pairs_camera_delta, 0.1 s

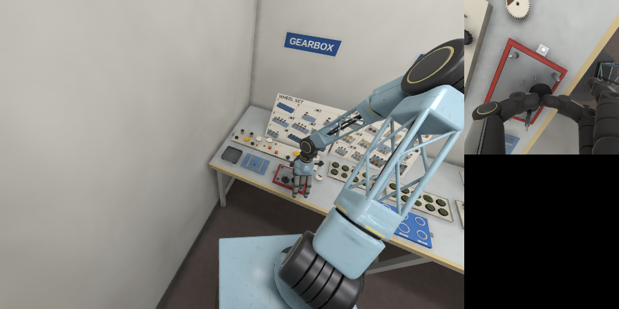R 357 141 1024, -1 68 73, -1 73 -68, 4, tips 0 -15 157, 30 94 176, 0 11 159, -30 94 176. Base. Camera 931, 0 -63 -78

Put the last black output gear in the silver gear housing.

position x=+0 y=+7 z=+10 rotation rx=+0.0 ry=-0.1 rz=+0.0 grip=-4 thumb thumb_x=+0 thumb_y=+4 thumb_z=-3 index index_x=+0 index_y=+0 index_z=+0 middle middle_x=+0 middle_y=-7 middle_z=-4 ring ring_x=+0 ring_y=+0 ring_z=+0 | base forward=+0 left=+0 turn_left=+0.0
